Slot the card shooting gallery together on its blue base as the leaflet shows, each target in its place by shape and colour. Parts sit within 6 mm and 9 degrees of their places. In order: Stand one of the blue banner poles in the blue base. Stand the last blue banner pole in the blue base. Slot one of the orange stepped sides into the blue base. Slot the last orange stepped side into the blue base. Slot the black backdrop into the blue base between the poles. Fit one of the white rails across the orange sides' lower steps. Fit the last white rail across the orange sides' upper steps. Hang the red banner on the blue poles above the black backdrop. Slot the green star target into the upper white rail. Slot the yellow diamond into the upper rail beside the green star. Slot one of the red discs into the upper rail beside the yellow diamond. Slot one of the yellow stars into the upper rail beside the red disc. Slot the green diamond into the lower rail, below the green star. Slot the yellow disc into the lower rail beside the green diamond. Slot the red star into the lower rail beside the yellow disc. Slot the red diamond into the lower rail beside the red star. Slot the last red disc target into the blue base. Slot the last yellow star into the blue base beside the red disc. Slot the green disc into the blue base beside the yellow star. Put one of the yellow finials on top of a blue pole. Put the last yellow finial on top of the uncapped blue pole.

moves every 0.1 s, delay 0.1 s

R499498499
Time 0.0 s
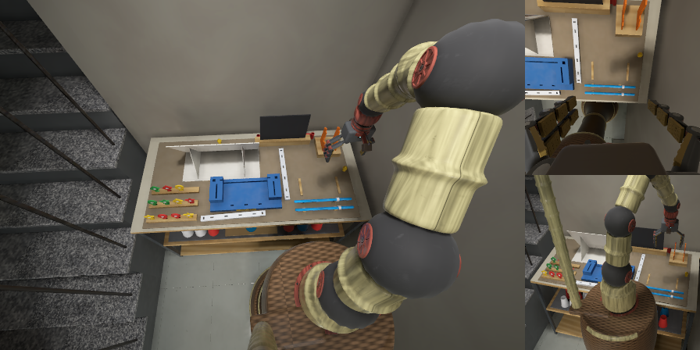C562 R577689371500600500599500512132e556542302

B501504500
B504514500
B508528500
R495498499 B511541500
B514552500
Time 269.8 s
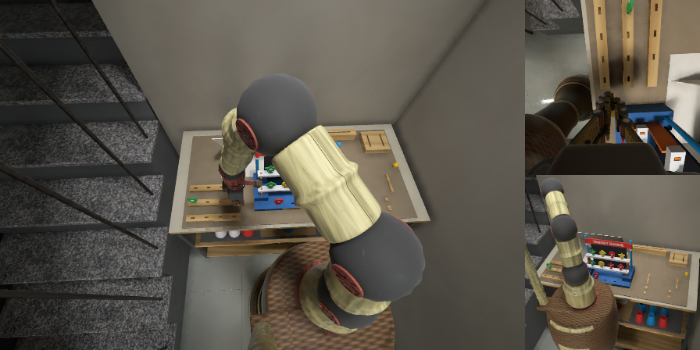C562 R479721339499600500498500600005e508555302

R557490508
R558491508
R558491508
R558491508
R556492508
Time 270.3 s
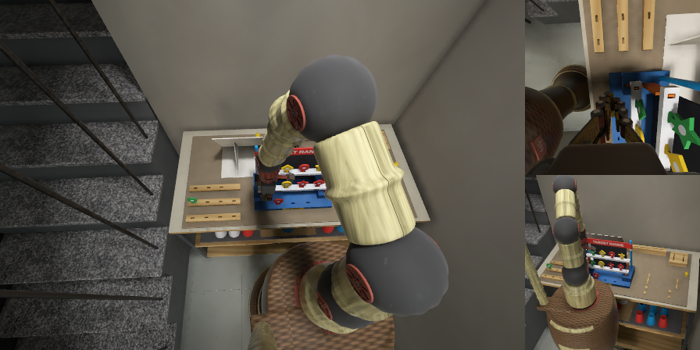C562 R507716343498600500498500600005e524551302

R554498507
R549506507
R539519506
R528530505500500499500
R516535503
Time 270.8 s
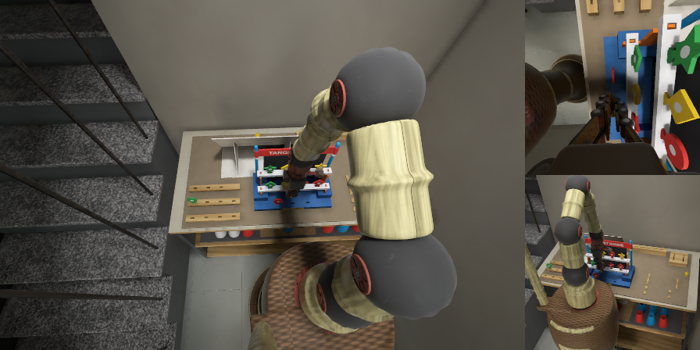C562 R530720347499600500498500600005e535555309

R508533501
R502524500
R501515499
R500506499
hold
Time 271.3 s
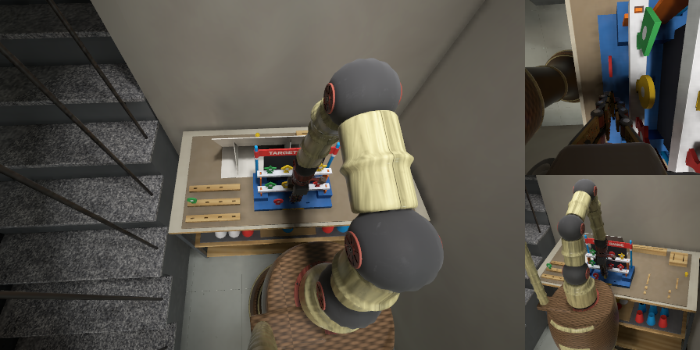C562 R533734346499600500498500600005e536563317

hold
hold
hold
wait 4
R501500499
R501501499
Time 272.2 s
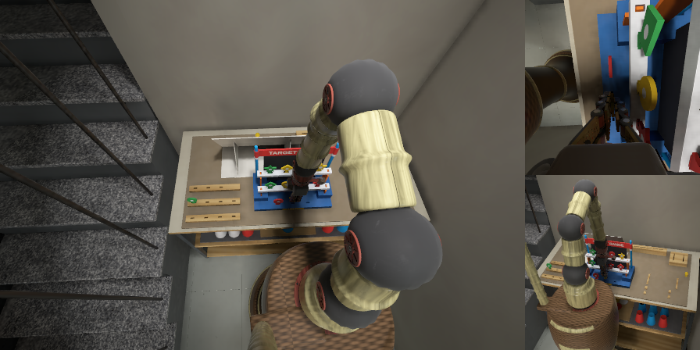C562 R533734347499600500498500600005e536564317

R501503498
R501504499
R501505499
R501504499
R501504499
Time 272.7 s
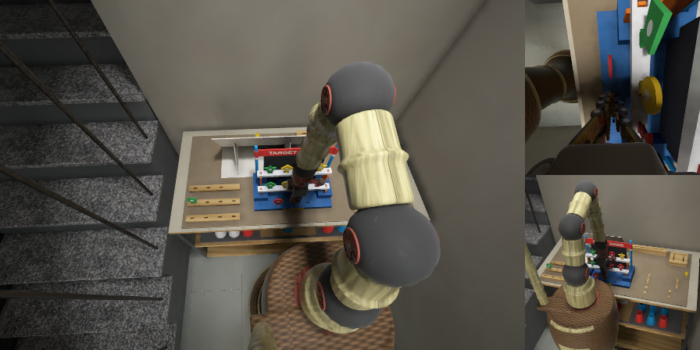C562 R533737346499600500498500600005e536566319

R501504499
R501505499
R501505499
R501505499
R501505499
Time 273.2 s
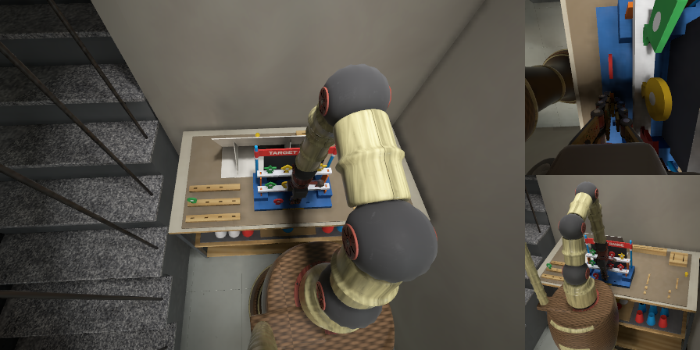C562 R533740346499600500498500600005e536568321

R501503499
R501499499
hold
hold
hold
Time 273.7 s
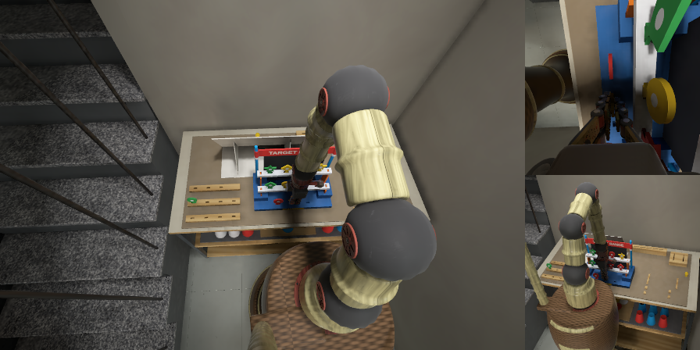C562 R533740346499600500498500600005e536569321

hold
hold
R501499500500500500510
R501499500500500500507
hold
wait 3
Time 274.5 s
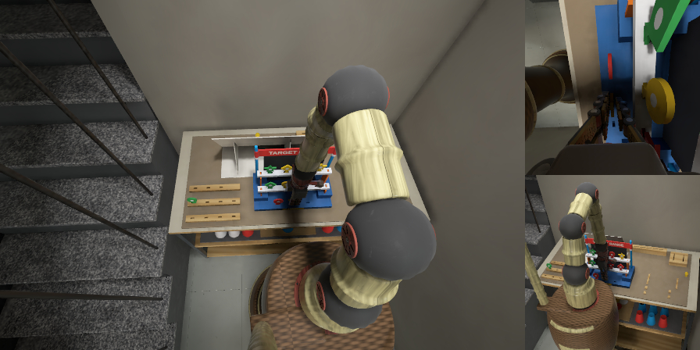C562 R533740347499600500498500600013e536569321

hold
hold
hold
hold
R501492499
R500485499
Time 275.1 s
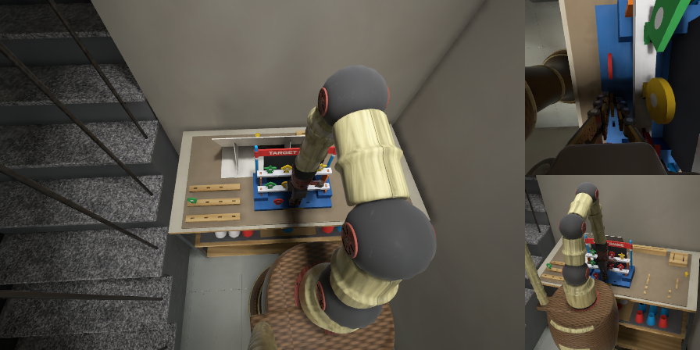C562 R533740346499600500498500600013e536568320

R500473499
R498466497
R491467495
R482475491
R469485487
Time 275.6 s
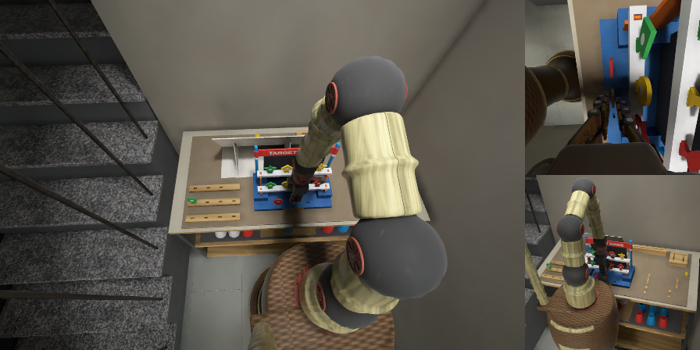C562 R530727346499600501498499600013e534557311

R458492484
R449495484
R445495486
R444494489
R444494492500500501507
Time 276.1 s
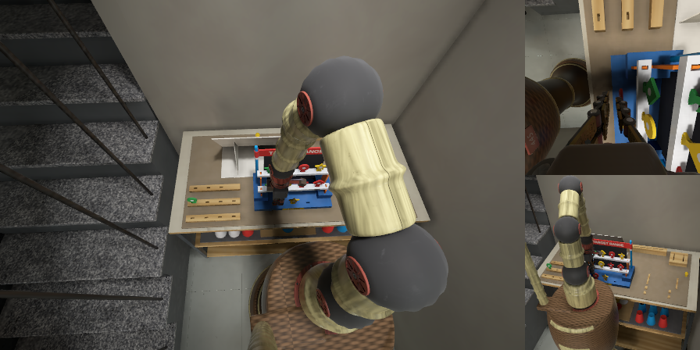C562 R507723339500600500498500600013e519555305

R444495496
R443495499
R442495503
R442494506
R443494507
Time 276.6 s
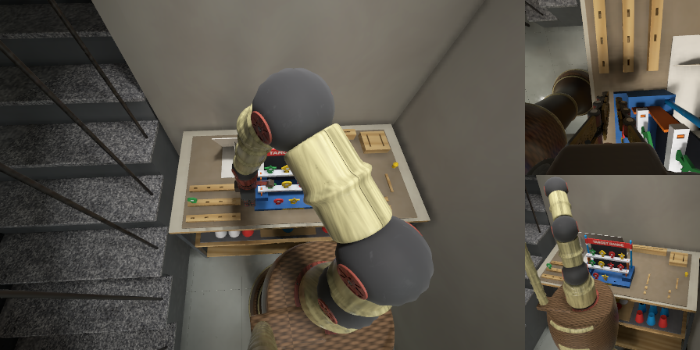C562 R479721340501600501498499600016e503557302

R444494508
R444494508
R443494508
R443494508
R444494508
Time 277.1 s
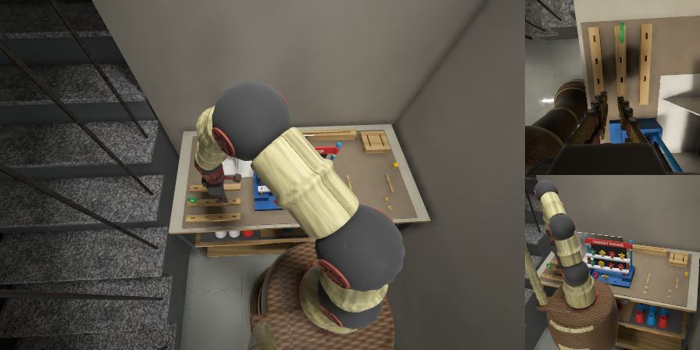C562 R450719344501600500498500600020e490562302

R445494508
R447495507
R454498507
R464503505
R477513503
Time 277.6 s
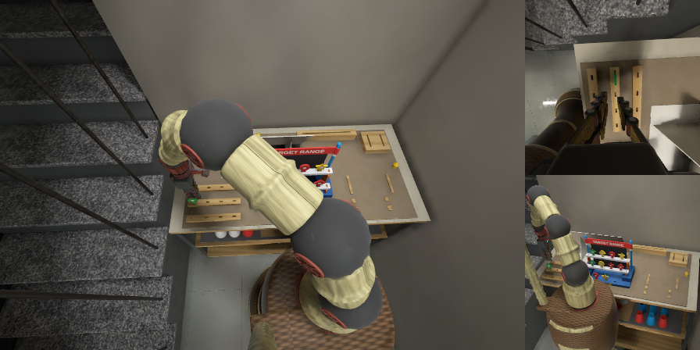C562 R425718349501600500498500600020e478571303

R487520501
R496520500
R499513500
R501505500
hold
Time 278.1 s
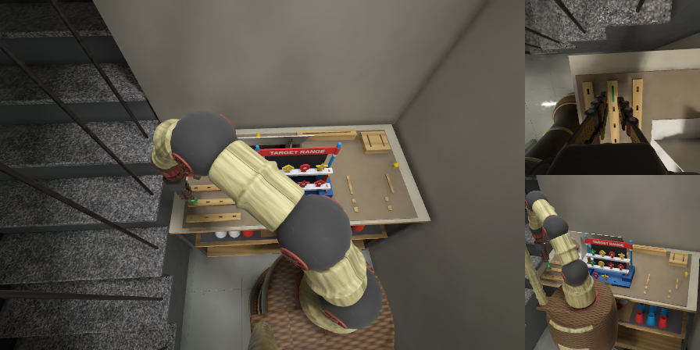C562 R419727349500600500498500600020e474577305

hold
R501498499
hold
hold
R501503499
R501508500500499500500
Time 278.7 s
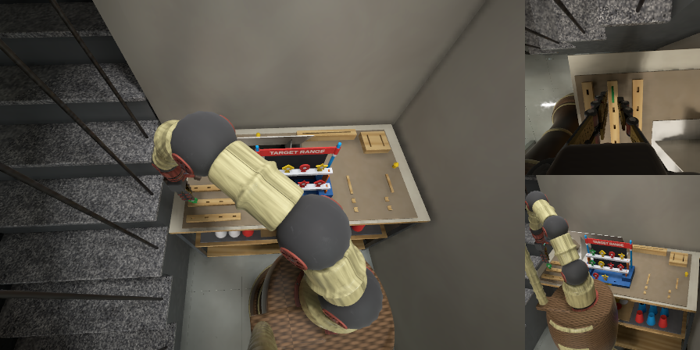C562 R419727350500600500498500600020e474578305

R502516500
R501520500
R502524499
R501522499500500500480
R501516499
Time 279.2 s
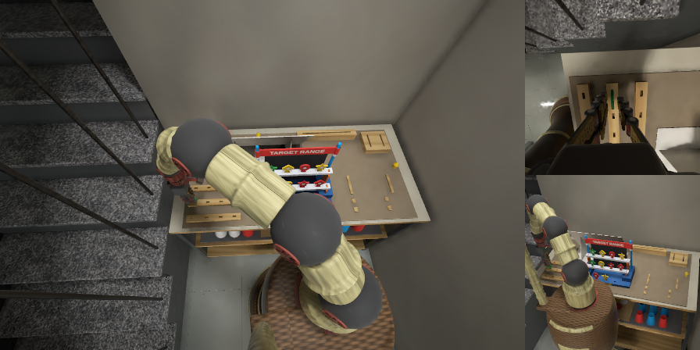C562 R419738350500600500497500600020e471586308

R501510499
R501504499
hold
hold
hold
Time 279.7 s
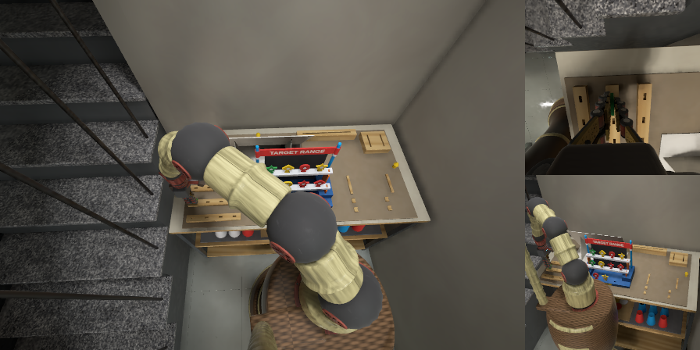C562 R419741350500600500497500600005e470588309

hold
hold
hold
R501491499
R502484499
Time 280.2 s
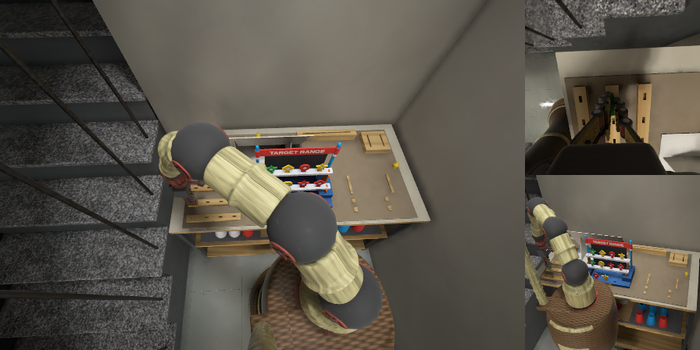C562 R420741349500600500497500600005e470587308

R505474499
R510470498
R521472497
R534480495
R547489493
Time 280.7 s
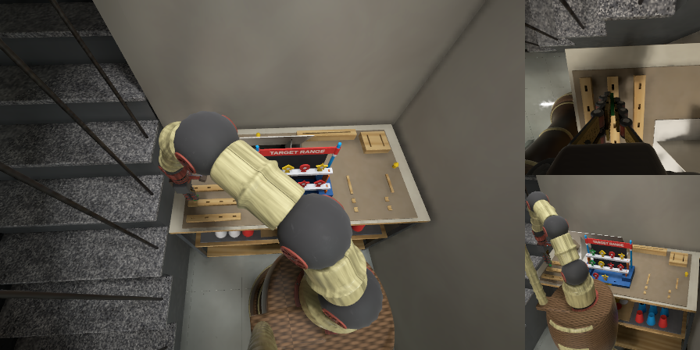C562 R427729349500600500497500600005e477576306

R554492492
R559494491
R559494492
R559494492
R559495492
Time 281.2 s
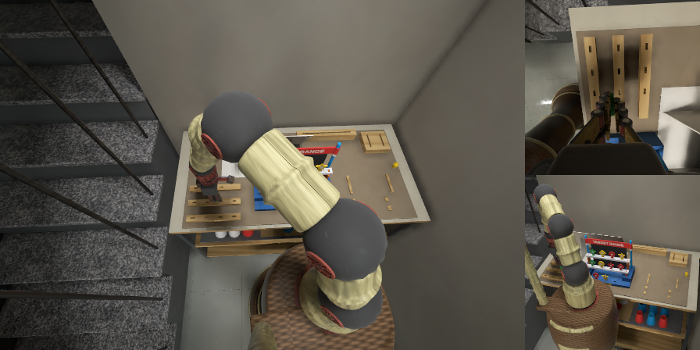C562 R455726345499600500497500600005e491566305

R559494492
R559494491
R559494491
R559494492
R559494493
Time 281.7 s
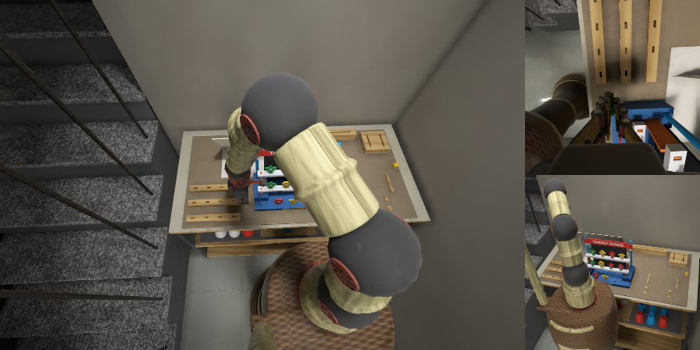C562 R483724340499600500497500600005e507558305

R560494494
R560494496
R560494498
R560494501
R559494504
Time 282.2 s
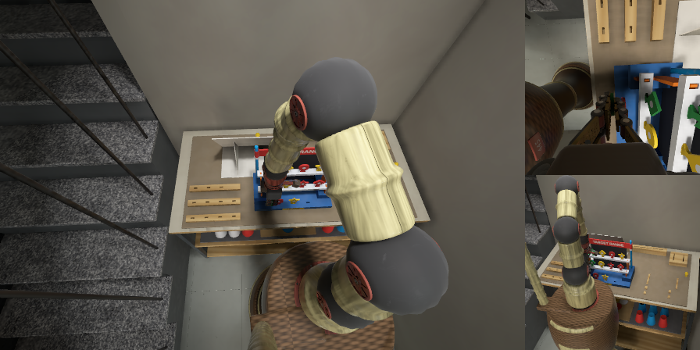C562 R513722338499600500497500600005e524553305

R559494508
R558494511
R556495515500501499500
R553497516
R544506515
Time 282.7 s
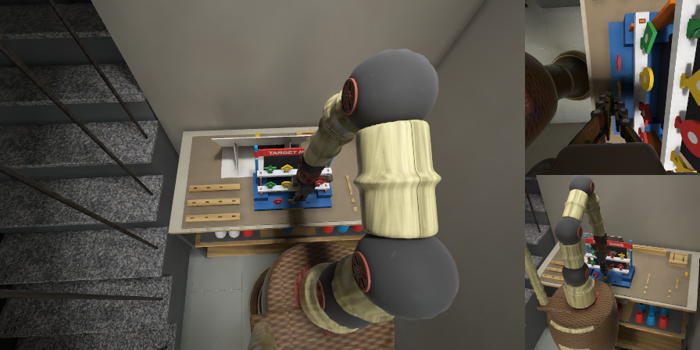C562 R540720344498600500498500600005e541552306

R533516512
R520526508
R511529505
R504525502
R501516501
